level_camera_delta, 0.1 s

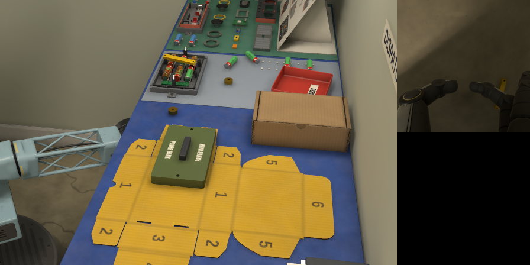R 105 1553 1547, 0 100 0, 71 0 71, 22, tips 0 -24 158, 30 123 158, 0 21 160, -30 125 157. Base. Camera 1610, 0 57 82, 100 0 0

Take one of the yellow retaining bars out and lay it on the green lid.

R511500486500500500499t500501499i500502498m500500500r500500500
